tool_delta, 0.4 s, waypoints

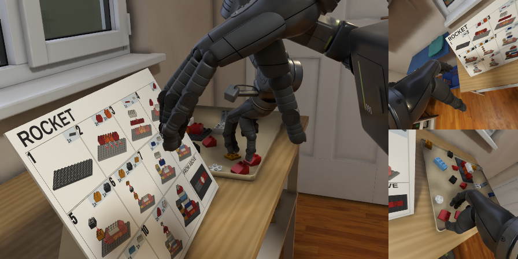R 99 348 852, 0 100 0, -49 0 87, 43, tips 15 18 124, 24 75 125, 7 76 125, -10 40 66, -21 39 59. L 37 127 363, 0 100 0, 100 0 -10, 96, tips 15 12 123, 21 -106 124, 4 -106 125, -13 -107 122, -28 -104 102. Base. Camera 406, -1 32 95, 100 3 0

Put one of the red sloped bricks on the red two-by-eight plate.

R501501531500501500501t500502500i500499500m500499500r500500500l500500500 L500500500
